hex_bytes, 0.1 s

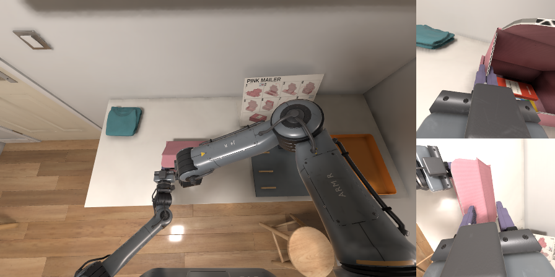R -107 705 184, -23 83 51, -1 -52 85, 48. L -218 834 209, -4 16 99, 100 -5 5, 6. Base. Head 0 69. Camera 933, 0 93 36, 100 0 0

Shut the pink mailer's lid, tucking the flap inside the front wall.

7EC7CE87A86B7CD80E7C6800800800800800800FFF800800800800800
